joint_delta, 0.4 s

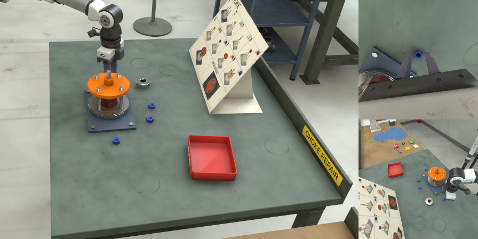R joints -57 92 97 105 90 83 -3, 732 38 32, 0 0 -100, 72 70 0, 36. Torso joints 662. Base. Camera 327 -1217 896, 38 68 -62, 90 -42 10

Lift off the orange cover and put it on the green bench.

R506566410512413567664512 B500500500
